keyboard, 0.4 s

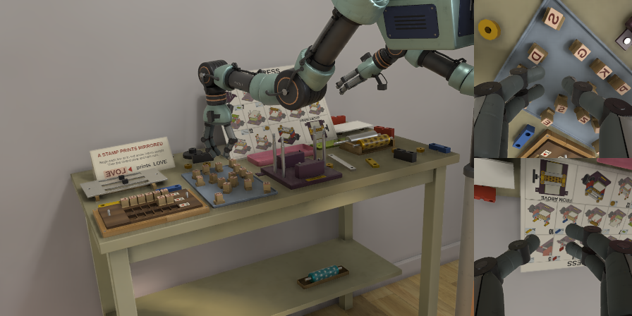R 339 274 1574, -57 58 59, -73 -1 -69, 29, tips 0 -24 146, 12 22 147, -12 22 147. L -78 406 1365, 0 100 1, 85 1 -53, 18, tips 0 19 146, 12 -17 147, -12 -17 146. Base. Camera 479, -2 30 95, 100 7 0

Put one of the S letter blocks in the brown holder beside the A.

L> d26 f16 w44 k1 q1 x1
